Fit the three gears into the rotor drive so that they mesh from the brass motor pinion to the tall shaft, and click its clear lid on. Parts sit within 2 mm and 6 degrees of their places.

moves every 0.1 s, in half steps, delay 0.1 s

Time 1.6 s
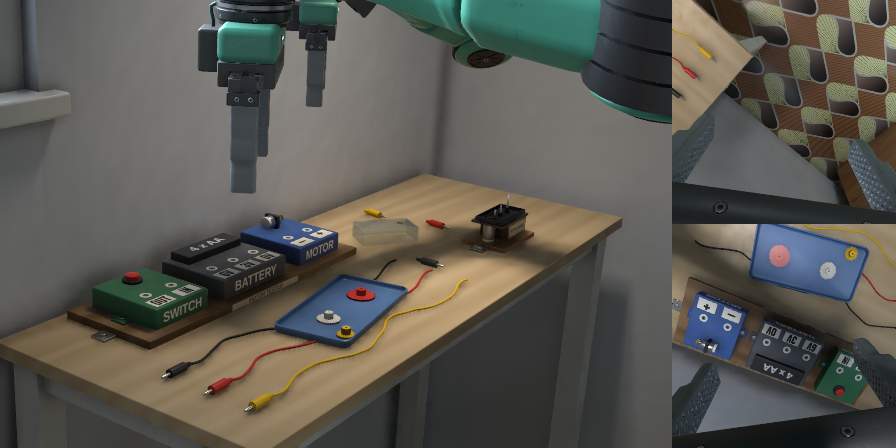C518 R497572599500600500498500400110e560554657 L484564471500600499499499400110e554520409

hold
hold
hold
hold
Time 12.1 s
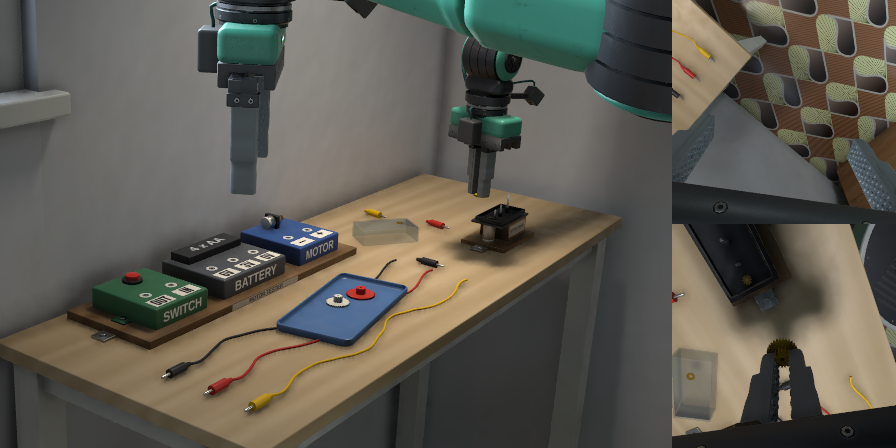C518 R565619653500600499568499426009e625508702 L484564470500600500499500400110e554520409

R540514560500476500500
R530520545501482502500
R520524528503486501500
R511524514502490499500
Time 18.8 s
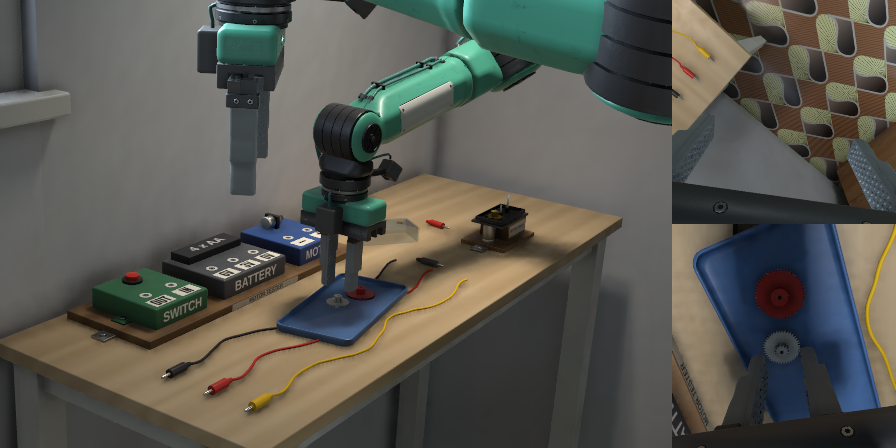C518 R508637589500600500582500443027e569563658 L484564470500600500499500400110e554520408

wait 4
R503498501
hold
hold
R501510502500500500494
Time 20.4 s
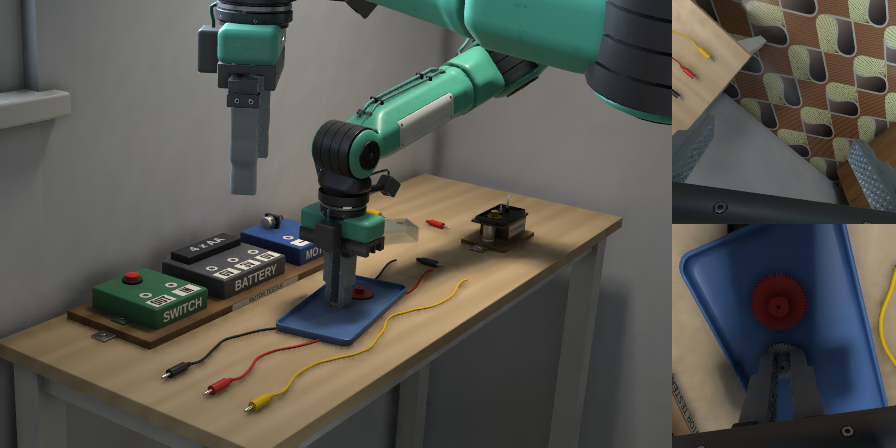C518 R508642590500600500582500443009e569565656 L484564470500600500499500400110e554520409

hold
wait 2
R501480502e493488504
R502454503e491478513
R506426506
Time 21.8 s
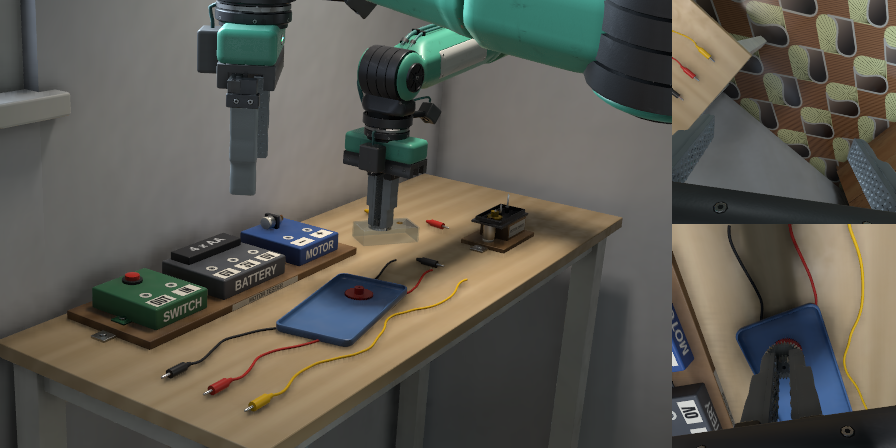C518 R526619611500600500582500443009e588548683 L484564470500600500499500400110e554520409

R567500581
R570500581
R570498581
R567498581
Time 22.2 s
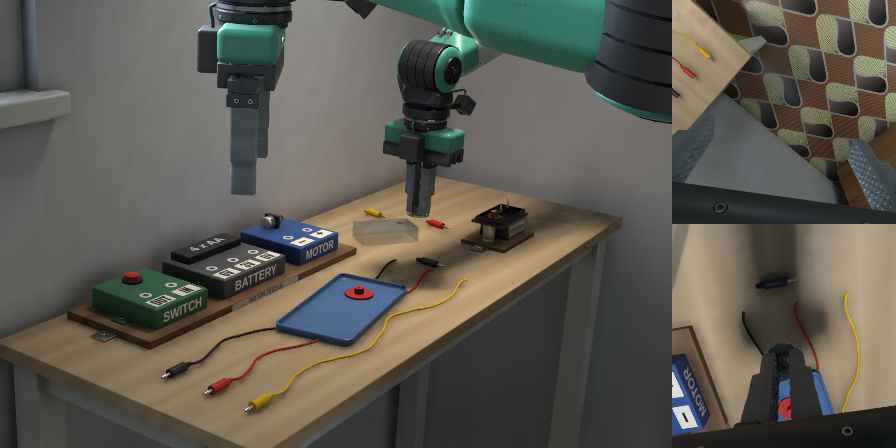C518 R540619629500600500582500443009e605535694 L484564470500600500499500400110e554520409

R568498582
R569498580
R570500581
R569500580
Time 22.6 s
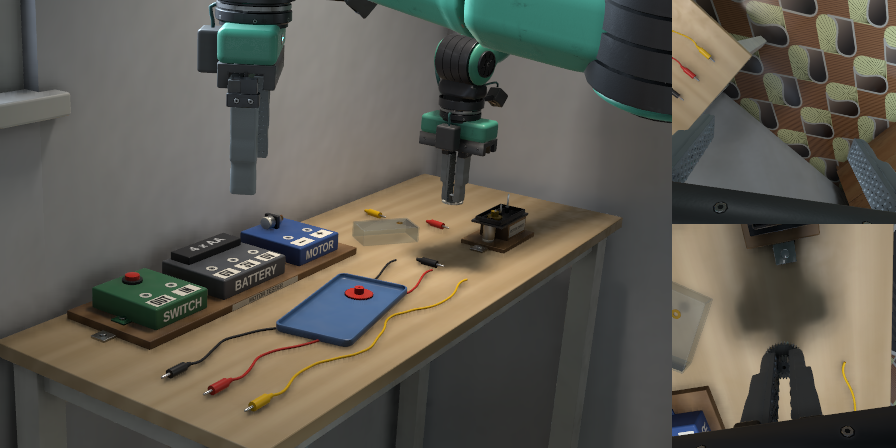C518 R555619646500600500582500443009e619518701 L484564470500600500499500400110e554520409

R569500580
R564504576
R557510568
R546514554
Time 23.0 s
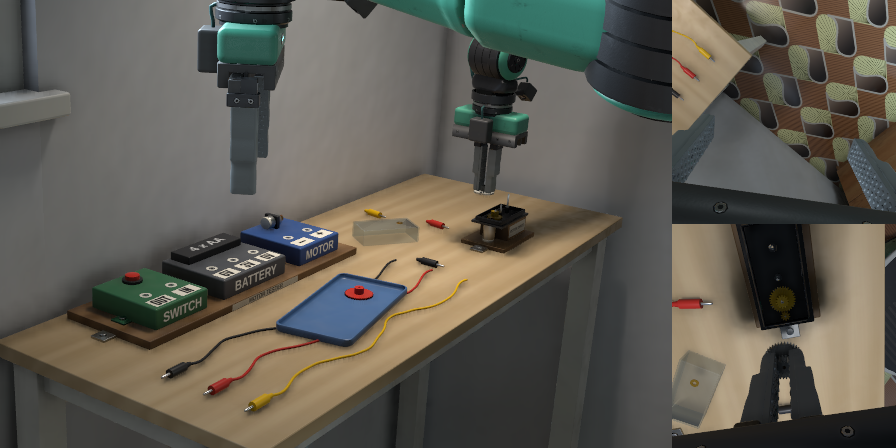C518 R569620663500600500582500443009e628502702 L484564470500600500499500400110e554520409

R536520539
R522524524
R513524513
R505514504
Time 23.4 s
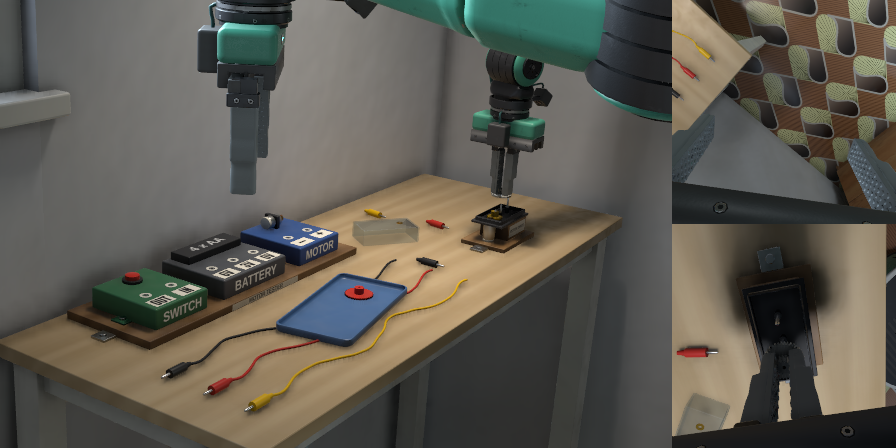C518 R575625671500600499582499443009e628500702 L484564470500600500499500400110e554520409

hold
R503498498
hold
hold
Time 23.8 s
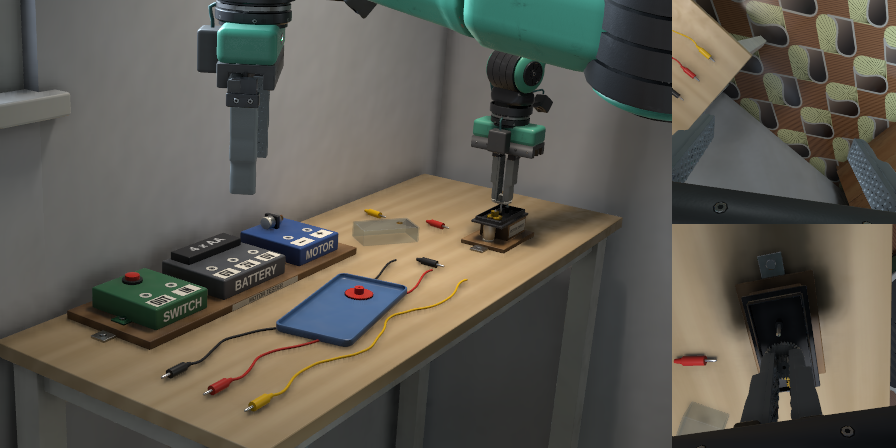C518 R576627671500600500582500443009e628501702 L484564470500600500499500400110e554520409

hold
R501498497
hold
R501498497
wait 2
R502502499
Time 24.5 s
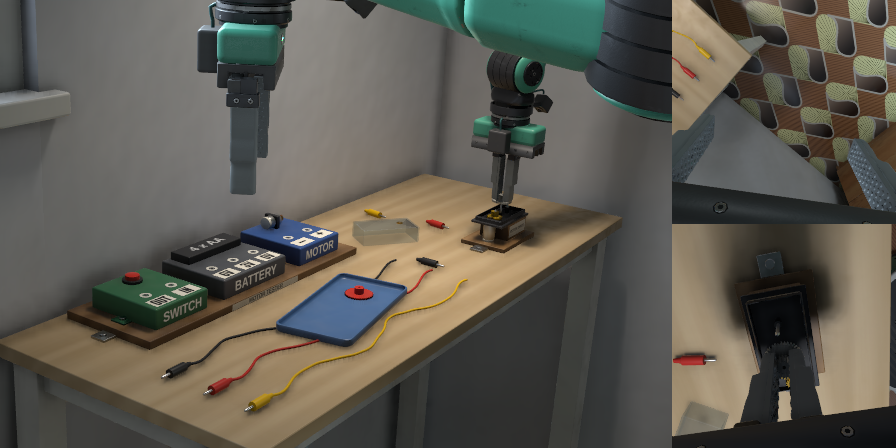C518 R576627671500600500582500443009e628501702 L484564470500600500499500400110e554520409

R502506499
R502510499
R502512499
hold
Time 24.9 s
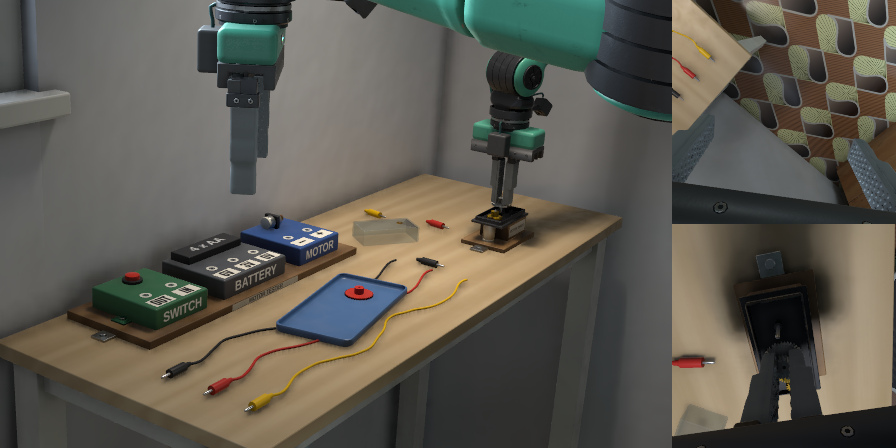C518 R576629671500600500582499443009e628503702 L484564470500600500499500400110e554520409

hold
hold
R502508499
R502518499
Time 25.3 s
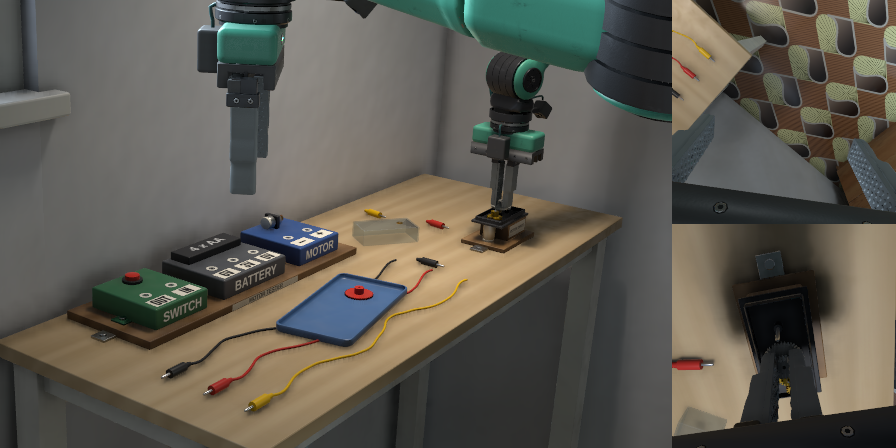C518 R576630671500600500582500443009e627504702 L484564470500600500499500400110e554520409

R502514499
hold
hold
R502502499500500500511
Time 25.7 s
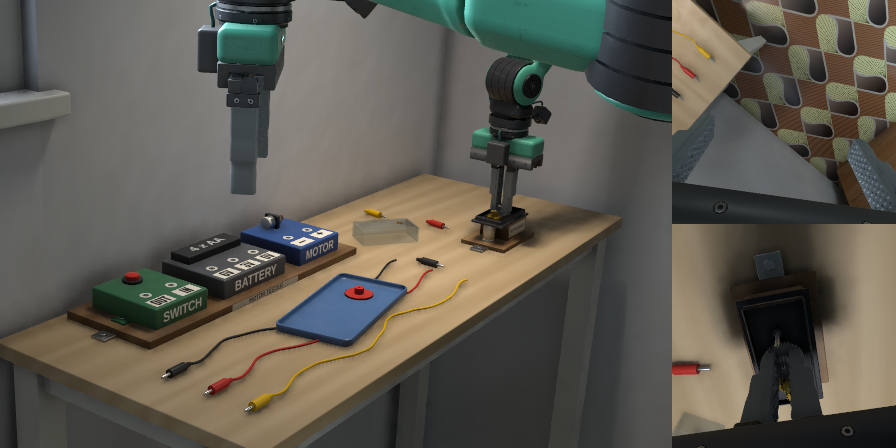C518 R576632671500600500582500443009e627505702 L484564470500600500499500400110e554520409

hold
hold
hold
R502488499
R502466499
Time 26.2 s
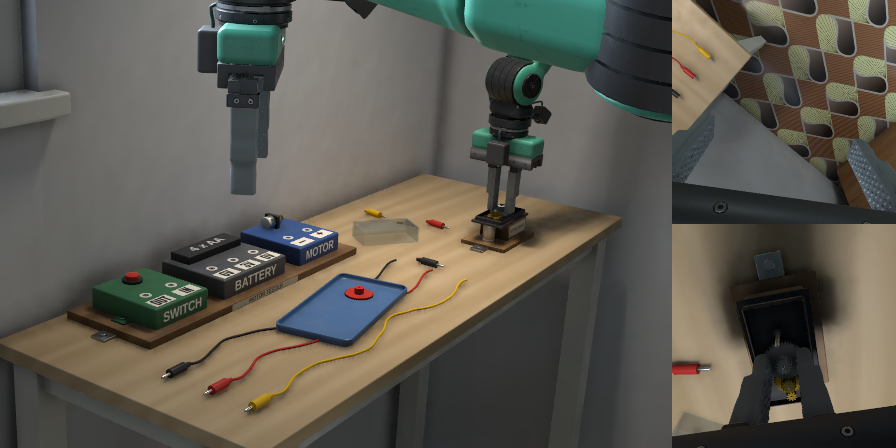C518 R576632671500600500582499443020e627504702 L484564470500600500499500400110e554520409

R497450492
R488446481
R472456463
R454472442
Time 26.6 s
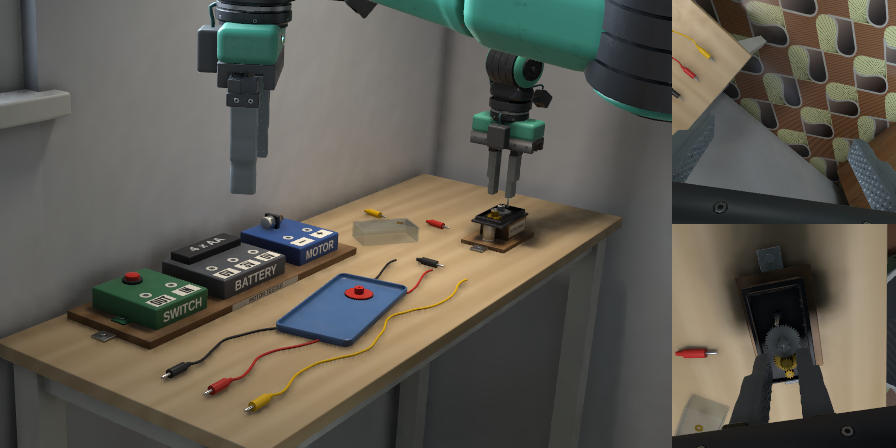C518 R574622669500600500582500443020e629500702 L484564470500600500499500400110e554520409

R441488424500500500503
R435496418
R436498417
R435498415e441584485
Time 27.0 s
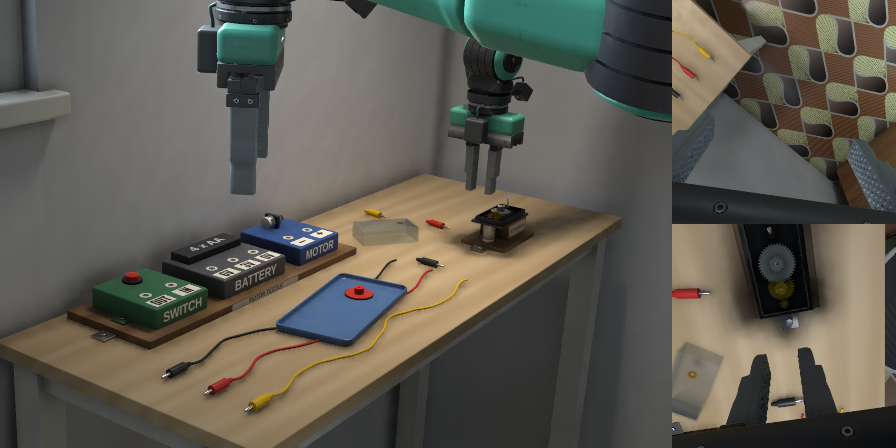C518 R560619653501600500582499443023e620516701 L484564470500600500499500400110e554520409

R434498414e431584477
R434498417e430582471
R436500417501500502503e428578465
R434498417
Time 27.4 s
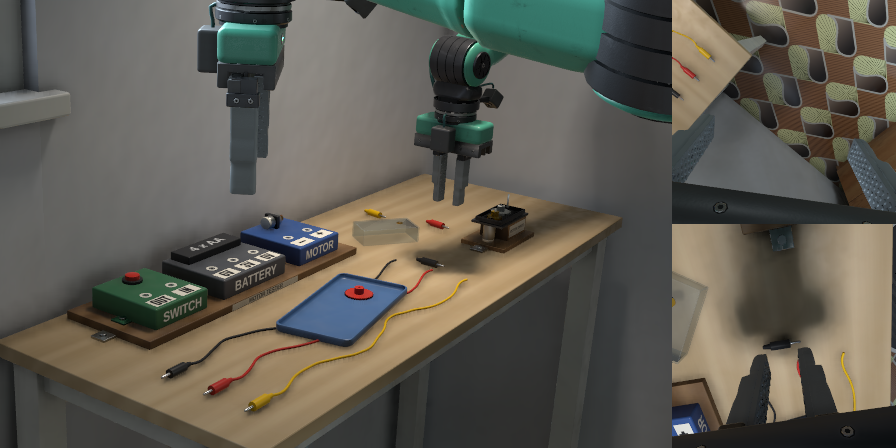C518 R546619635501600500582499443025e606533695 L484564470500600500499500400110e554520409

R435498415
R436500417
R436504417
R435510418
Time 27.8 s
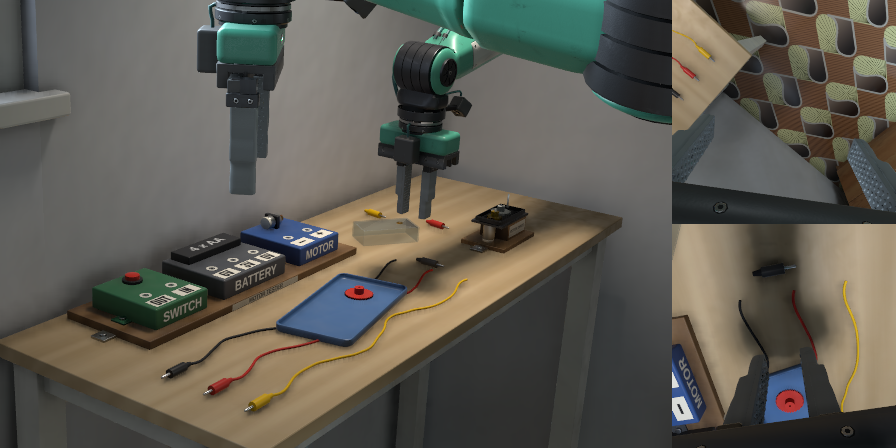C518 R533620619500600500582500443026e593544687 L484564470500600500499500400110e554520409

R443522427
R452534438
R466548453498500501500
R477558467
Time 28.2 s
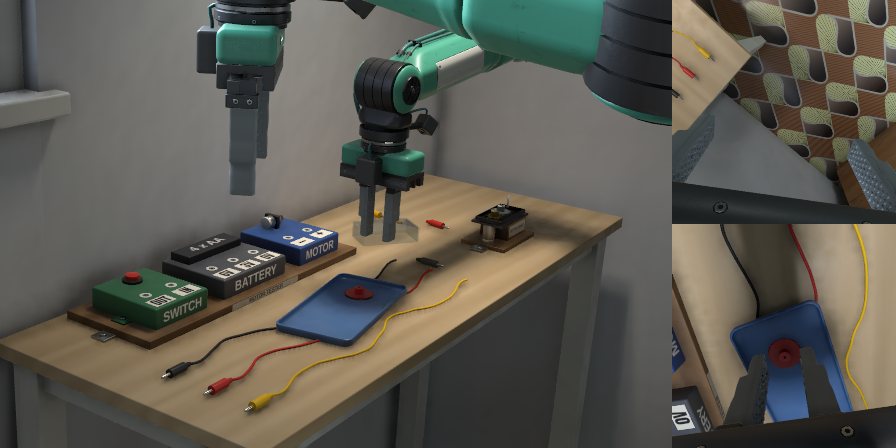C518 R518626602500600500582500443026e578557671 L484564470500600500499500400110e554520409

R487556482
R496544493
R502528499
hold
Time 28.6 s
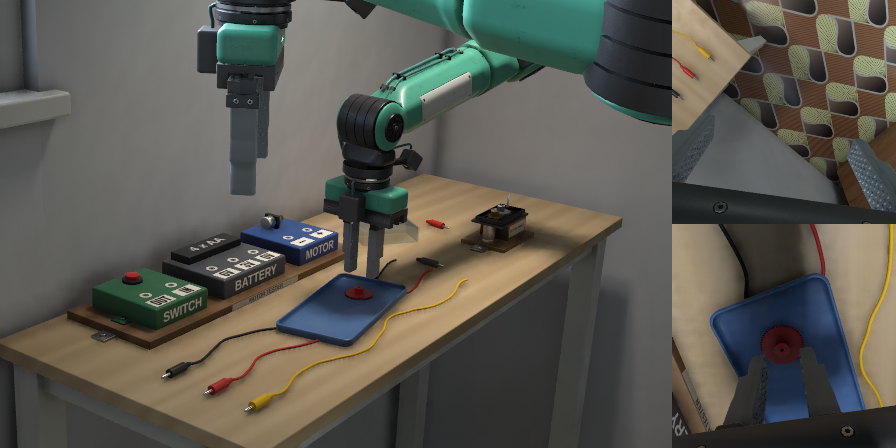C518 R516637598500600500582500443026e577561667 L484564470500600500499500400110e554520409

R501500502
hold
hold
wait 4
R501510502500500500497
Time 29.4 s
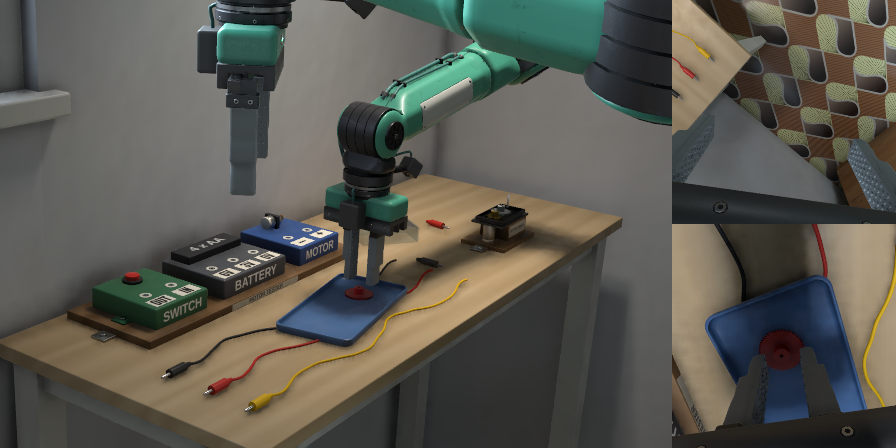C518 R516638598500600500582500443026e577562667 L484564470500600500499500400110e554520409

R499520503500500500495
R499522503
R501518502
R503510501
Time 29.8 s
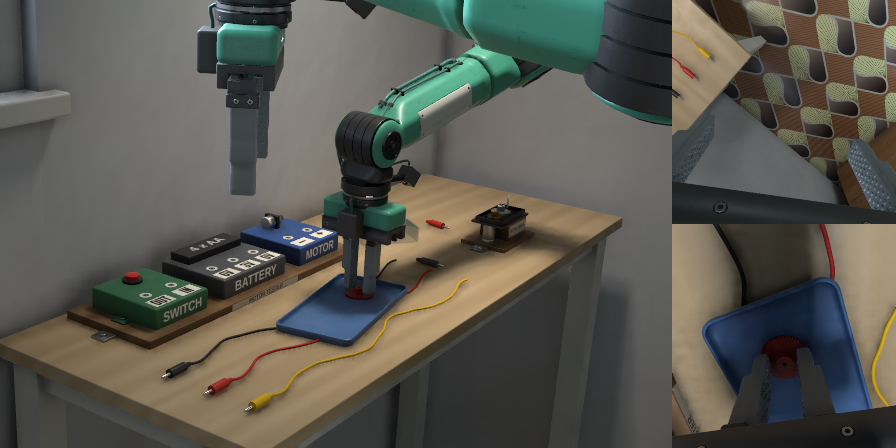C518 R515642599500600500582500443021e577563665 L484564470500600500499500400110e554520409

R502504499
R502502499
R502502499500500500478
hold
hold
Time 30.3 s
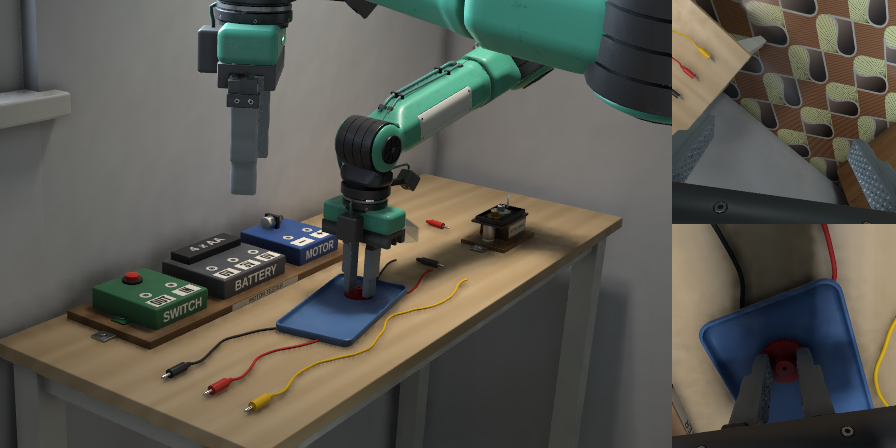C518 R515643599500600500582500443013e577563665 L484564470500600500499500400110e554520409

hold
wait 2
R503476501e492486505
R503446501
R503418505
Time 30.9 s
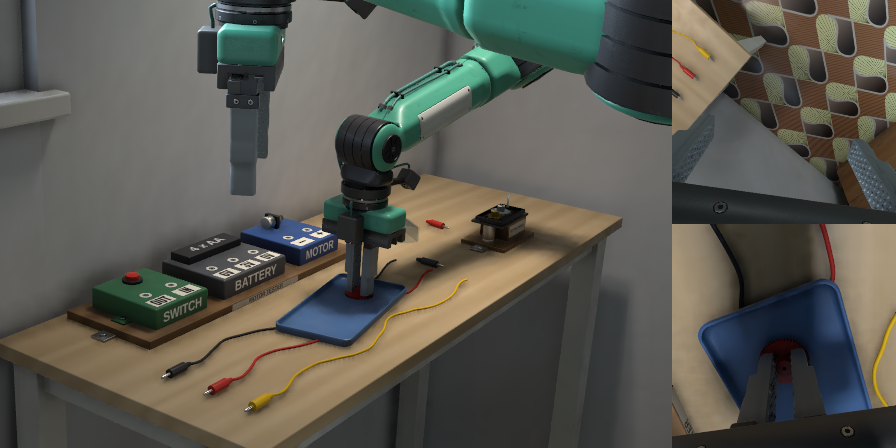C518 R515641599500600500582500443013e576562666 L484564470500600500499500400110e554520409

R510404513
R528410530
R543430551
R558456570
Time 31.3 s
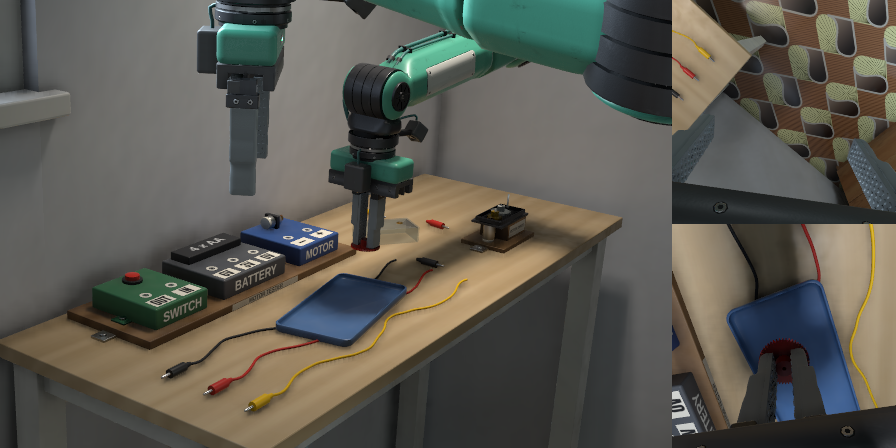C518 R519621603500600500582500443013e581552676 L484564470500600500499500400110e554520409

R567478581
R570490586
R573498586
R573500586
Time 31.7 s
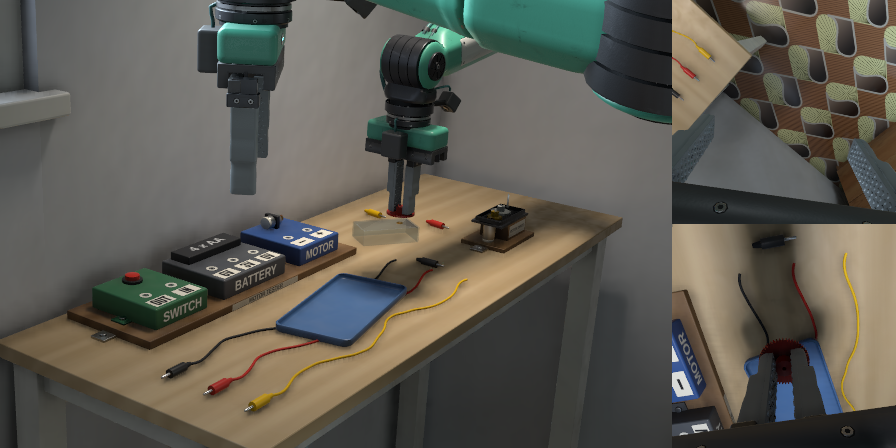C518 R533616621500600500582500443013e597540690 L484564470500600500499500400110e554520409

R571498588
R571498588
R572498585
R572498585
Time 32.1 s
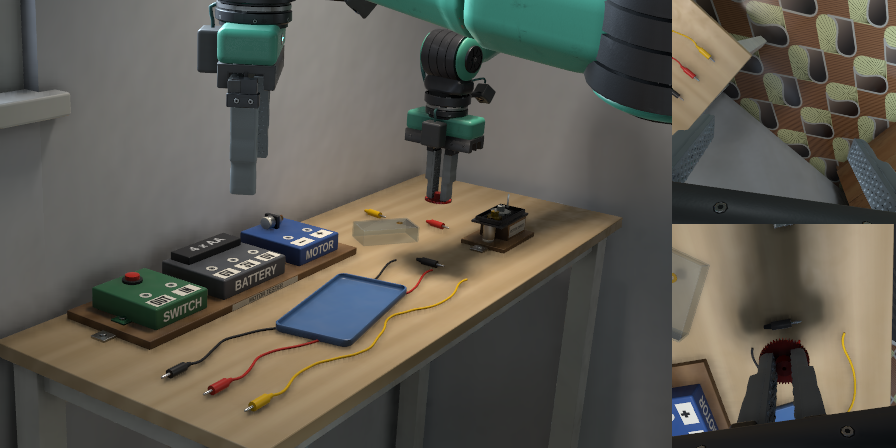C518 R549617640500600500582500443013e614523699 L484564470500600500499500400110e554520409

R571498588
R572498585
R572500585
R568504582
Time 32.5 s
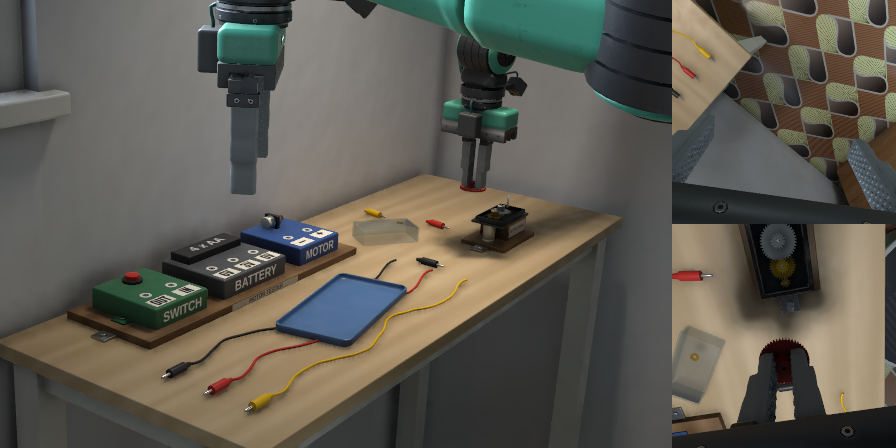C518 R564617658500600499582500443013e627504702 L484564470500600500499500400110e554520409

R564508576
R552512560
R540518546
R525524529
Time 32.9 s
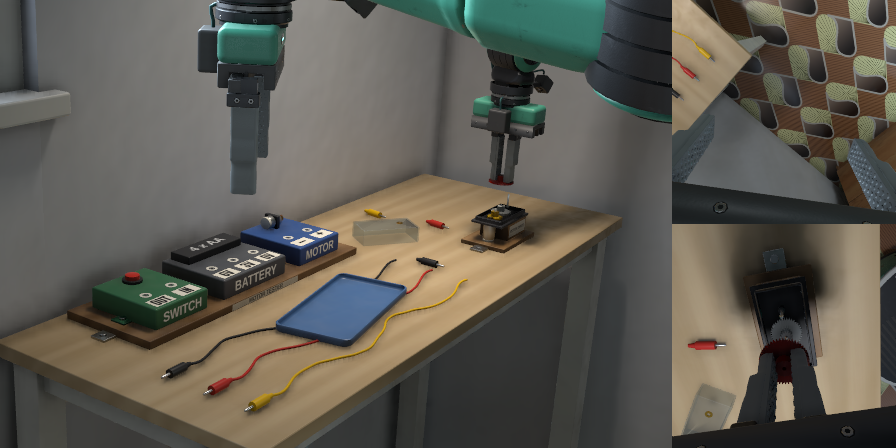C518 R577619673500600499582500443013e631493701 L484564470500600500499500400110e554520409

R514526515
R508516505
hold
R502498499
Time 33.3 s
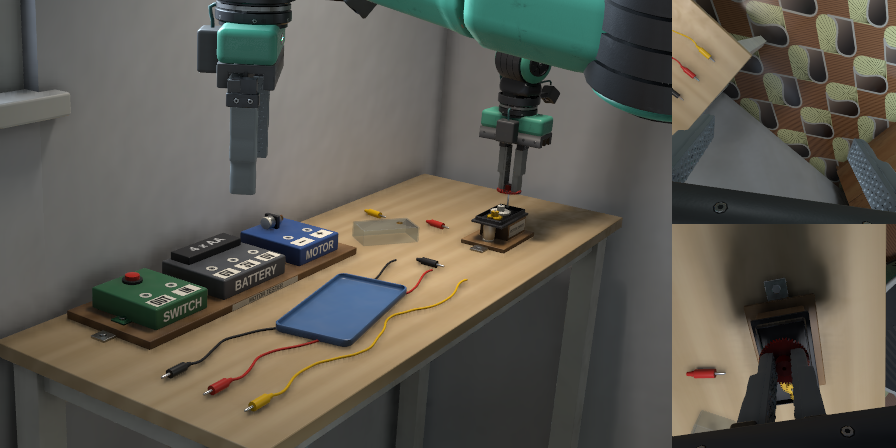C518 R579624677500600499582500443013e631495701 L484564470500600500499500400110e554520409

hold
hold
hold
R501498497
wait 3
R502500499
R502504499
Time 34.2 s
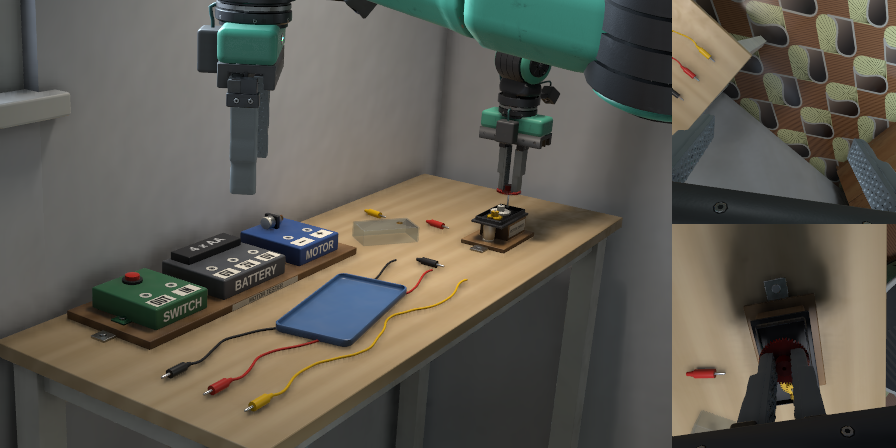C518 R579624676500600500582500443013e631495701 L484564470500600500499500400110e554520409

R502508499
R502510499
R502506499
R501502497
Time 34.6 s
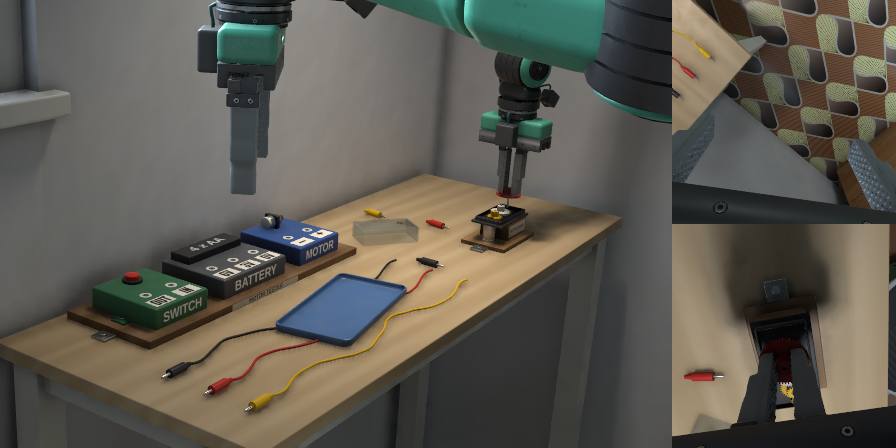C518 R579626676500600499582500443013e630497702 L484564470500600500499500400110e554520409

hold
hold
R501508497
R501516497
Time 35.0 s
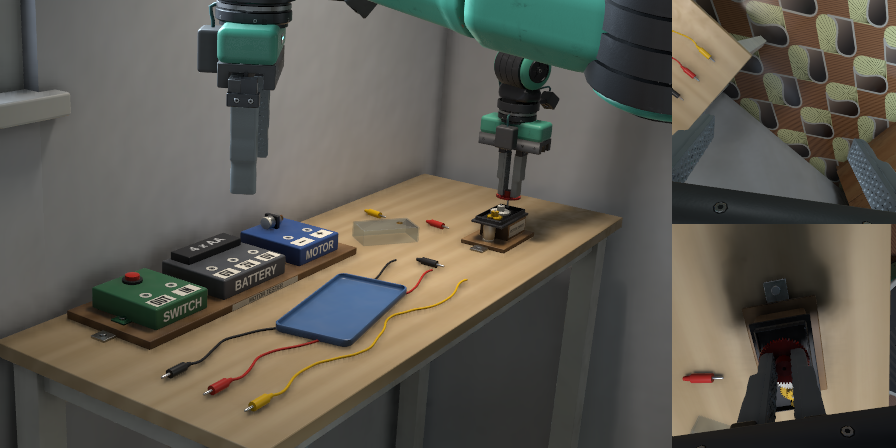C518 R579626676500600500582500443013e630497702 L484564470500600500499500400110e554520409

R501520497
R501518497
R501510497
hold
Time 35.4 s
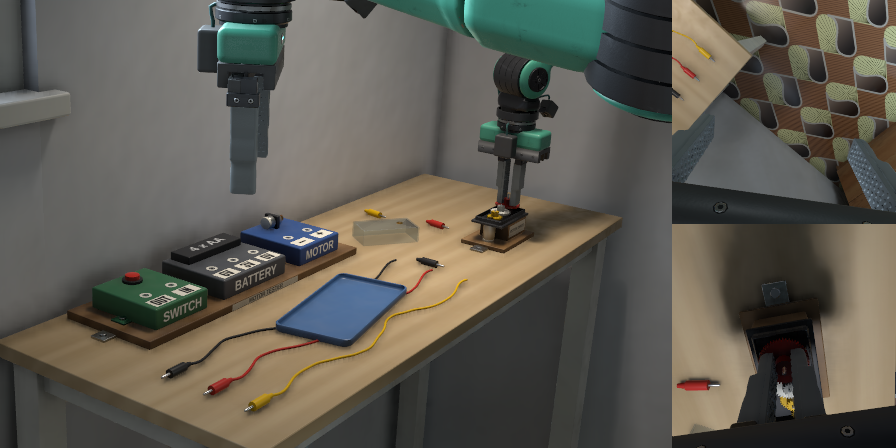C518 R579631676500600500582500443013e629500702 L484564470500600500499500400110e554520409

hold
hold
R501502497500498500510
hold
hold
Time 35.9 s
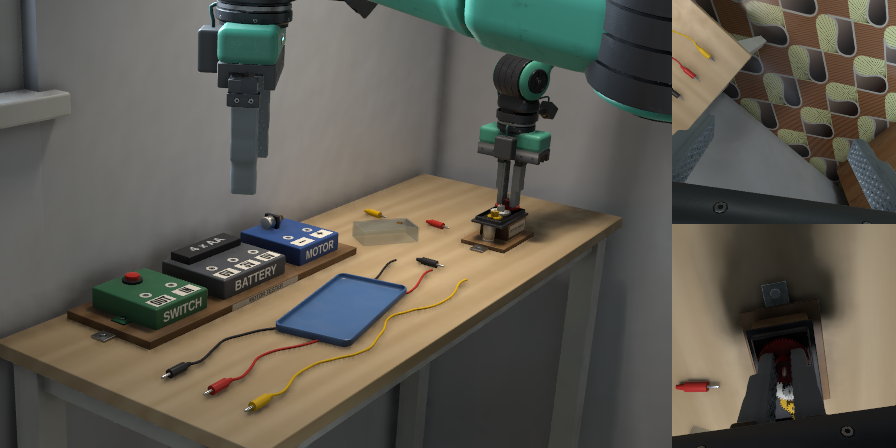C518 R579631676500600500583500444022e629501702 L484564470500600500499500400110e554520409

hold
R502498499500502500500
R502478499500506500500
R499454498501510502500
R488446496501512502503
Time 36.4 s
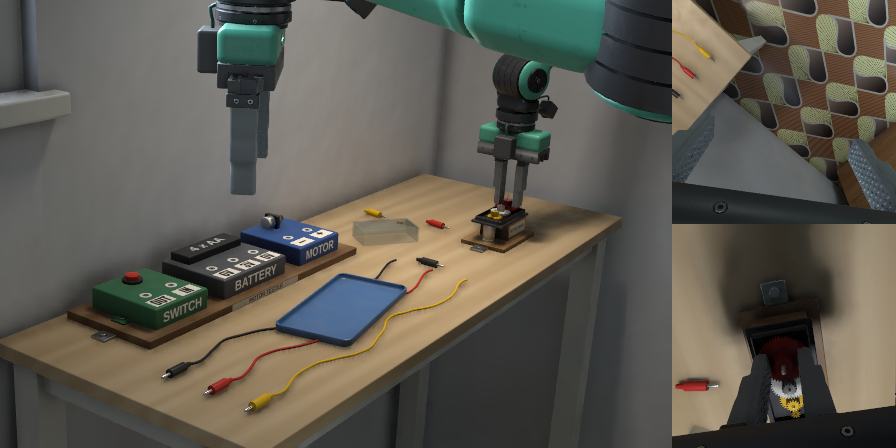C518 R579628676500600500581500441023e630497702 L484564470500600500499500400110e554520409

R470454490500516500515
R441472485500522500500
R415486480500526500511
R401496477500528500500
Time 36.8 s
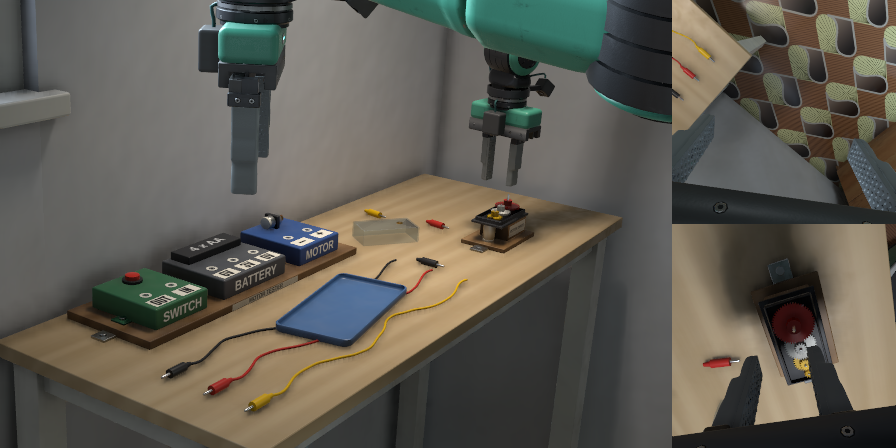C518 R569620674500600500572500430047e628500702 L484564470500600500499500400110e554520409

R396498478500528500512
R396498478500528500500
R398500477501528502513e440576488
R402510476501530502500
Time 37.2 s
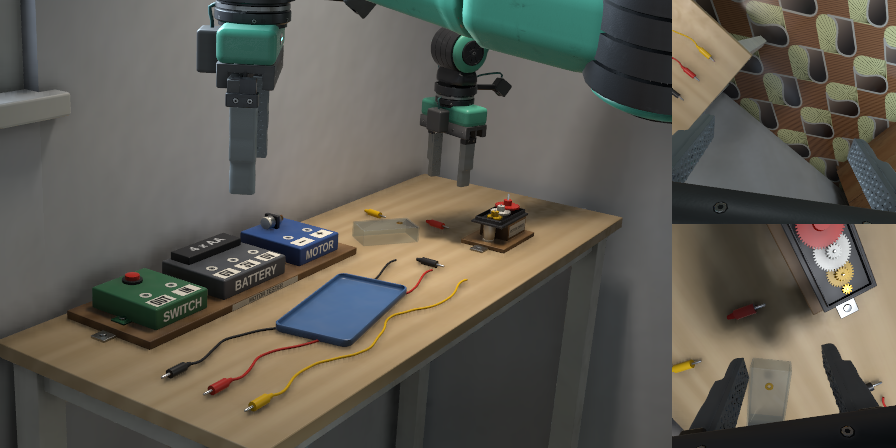C518 R547620670501600500556499417070e618517701 L484564470500600500499500400110e554520409

R412524480501530502500
R438544484500524500500
R460554489501518502500
R485552495501512502500
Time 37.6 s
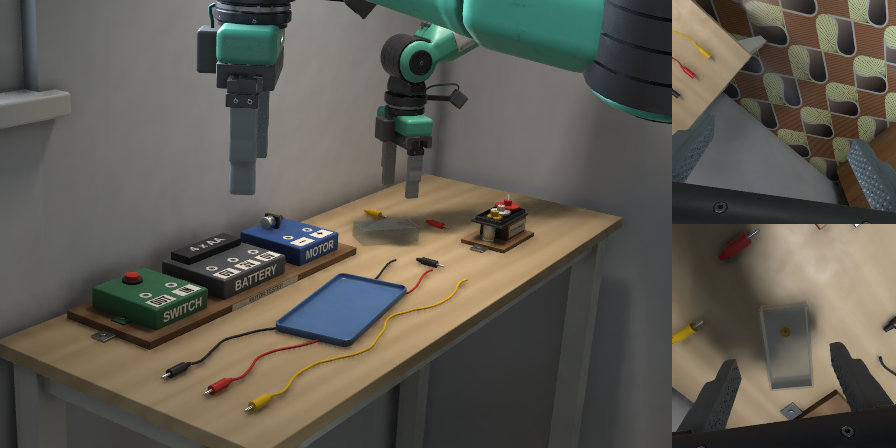C518 R530627666501600500538499407074e607531696 L484564470500600500499500400110e554520409

R499540498
R502520499501502502500
hold
hold
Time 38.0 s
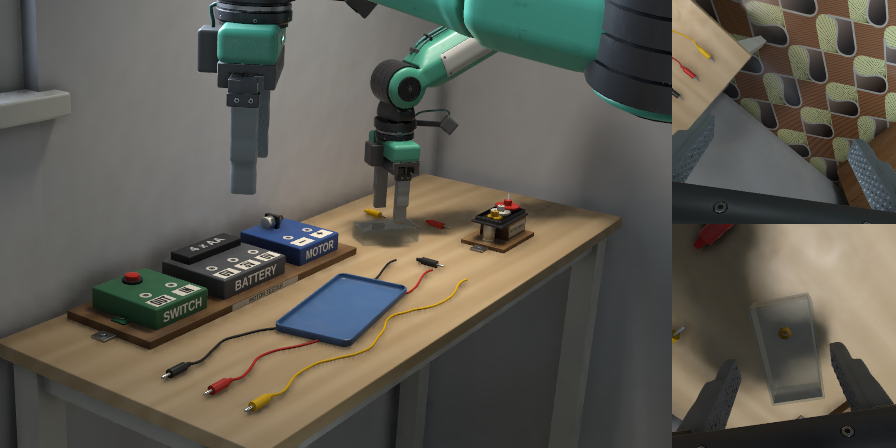C518 R528634666500600500534500406074e605534695 L484564470500600500499500400110e554520409

R499512494498500501493
R495528489498498501490
R498532489500498500500
R500528496
